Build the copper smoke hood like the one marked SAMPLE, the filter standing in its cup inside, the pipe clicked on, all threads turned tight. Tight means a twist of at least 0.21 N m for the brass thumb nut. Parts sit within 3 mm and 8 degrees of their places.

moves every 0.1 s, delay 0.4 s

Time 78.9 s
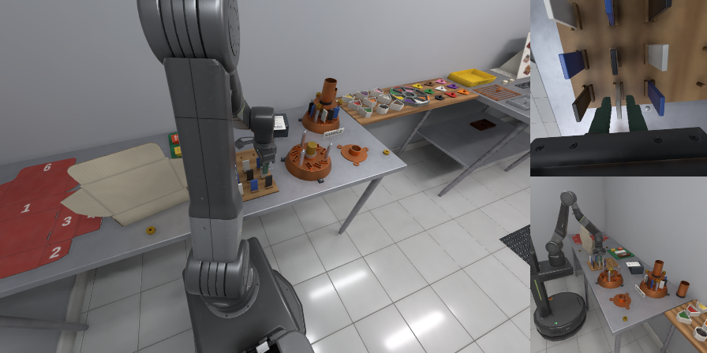C549 R497644383500600500467500594021e476515327 E474549

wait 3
R500490499
R500479500
R500465499
R502453500500502500500
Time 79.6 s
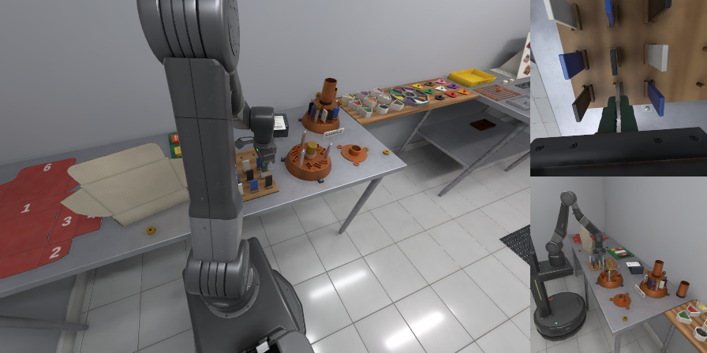C549 R497644383500600500467500594005e475515327 E474549

R509446503500510500500
R516447506500518500500
R523457509500525500500
R528470512500531500500
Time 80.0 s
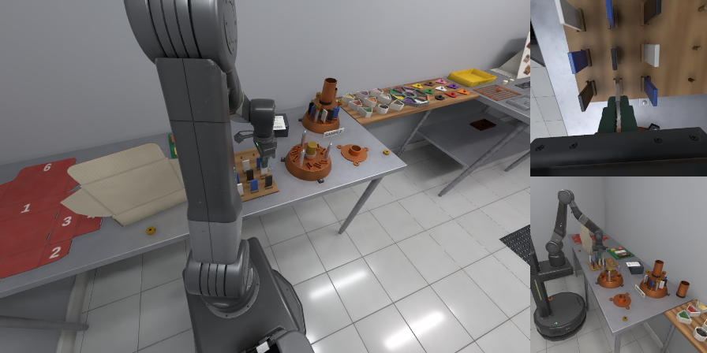C549 R497635383500600500467500594005e475512320 E474549

R530481513500533500500
R529488513500533500500
R529493513500533500500
R530495513500533500500
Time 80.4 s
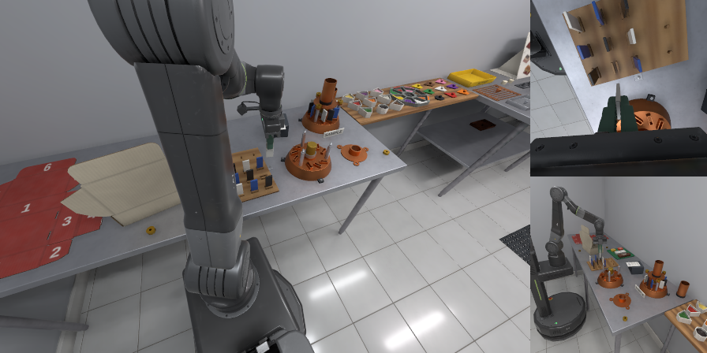C549 R503613386500600501492499600005e476509310 E474549

R530496512500533499500
R529496512500533499500
R529497512500533500500
R529497512500533500500
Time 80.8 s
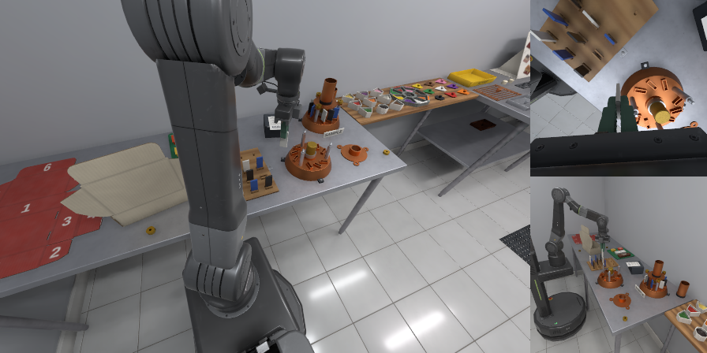C549 R517607392499600500541500591005e480510315 E474549

R530496513500533500500
R529496512500533500500
R529497512500533499500
R529498512500533499500
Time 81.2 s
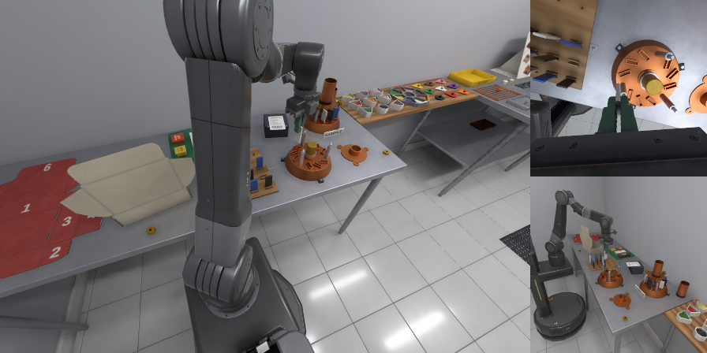C549 R530606397500600500580500560005e486514323 E474549

R529502512500533500500
R530507512501533500500
R529516512501533500500
R527526512500531499500
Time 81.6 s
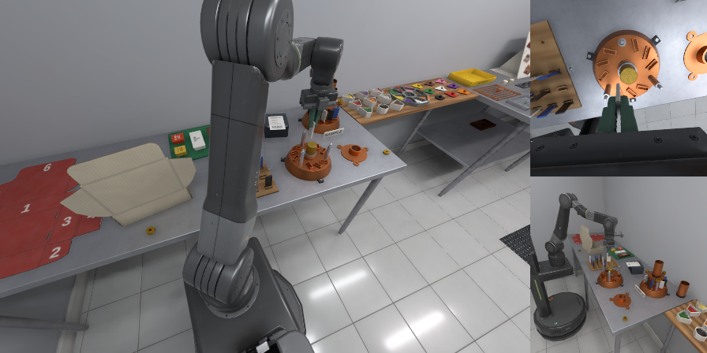C549 R543605403500600500599500513005e493518330 E474549

R520536509500523499500
R512540505500514500500
R505532501501507500500
R501521499
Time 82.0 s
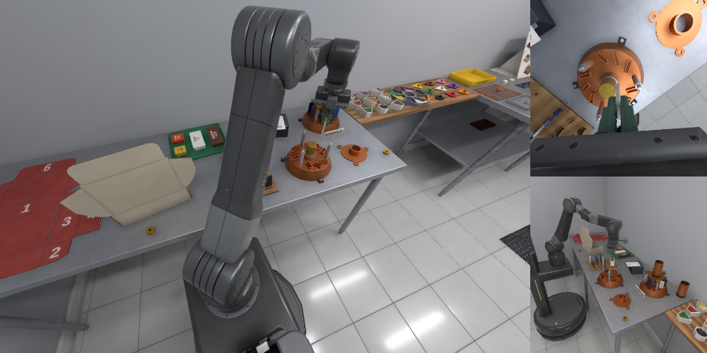C549 R557608409499600500593501463005e501525338 E474549

R499509498
R499502499
hold
hold
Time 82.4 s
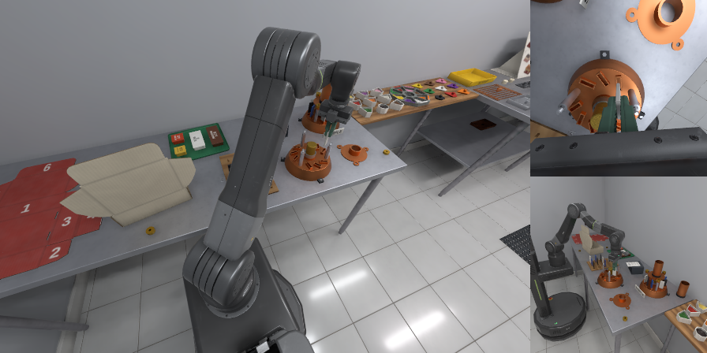C549 R563625411500600500581500441005e507533345 E474549

R499506499
R499512498
R499512499
R500508499
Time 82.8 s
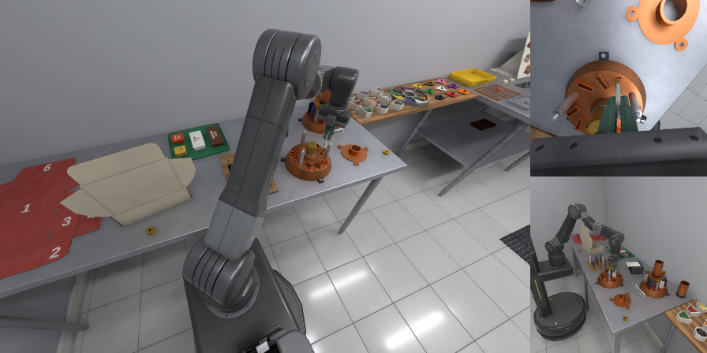C549 R563627411500600500581500442005e507533346 E474549

R500508499
R500508499
R499505499
hold
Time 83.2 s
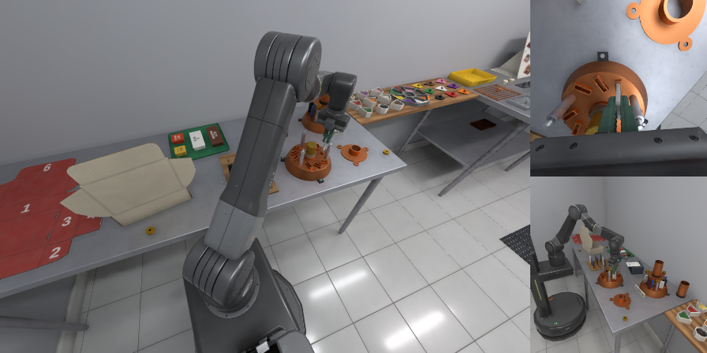C549 R563632411500600500581500442005e508534347 E474549

hold
R499500499500500500510
R499500499500500500509
hold
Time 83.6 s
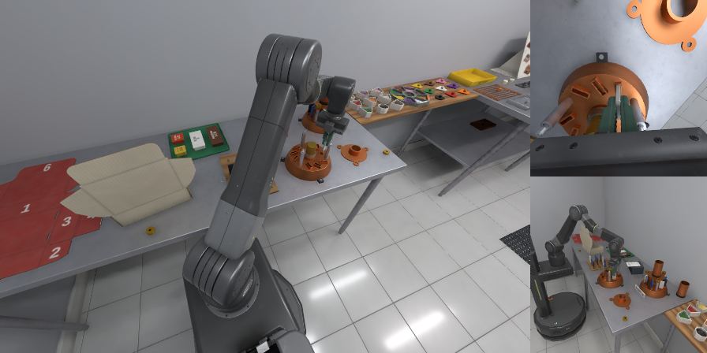C549 R563634411500600500581500442005e508535348 E474549

hold
hold
hold
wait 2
R500489499
